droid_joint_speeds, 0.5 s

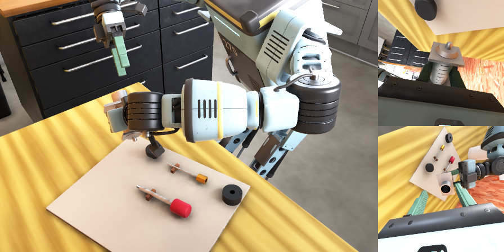R joints 131 7 -85 72 -60 61 -117, 533 143 228, 1 70 -72, -1 72 70, 68. L joints -44 124 69 85 150 -64 -74, 560 241 143, 5 -79 -61, 100 6 2, 38. Torso joints 414. Base. Camera 668 898 648, -30 -71 -63, -92 39 -1

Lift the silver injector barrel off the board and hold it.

[-0.10, -0.09, 0.02, -0.10, -0.03, -0.12, -0.08, 0.38, -0.04, -0.03, 0.05, 0.07, 0.07, 0.04, -0.09, 1.00, 0.000, 0.000, 0.000, 0.000]
